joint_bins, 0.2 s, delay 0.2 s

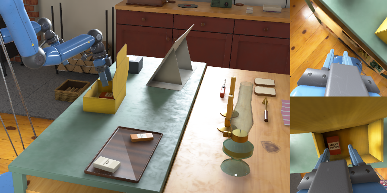R joints -26 11 92 -12 -93 52, 514 -58 101, 23 -12 -97, -47 -88 0, 62. L joints 8 -29 130 4 -76 -8, 352 242 118, 43 0 -90, 0 -100 0, 30. Torso joints 768. Base. Camera 105 -1846 819, 29 87 -40, 95 -31 3

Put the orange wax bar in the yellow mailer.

146 109 150 131 128 111 168 129 128 128 129 128 127 81 128 128 128 128
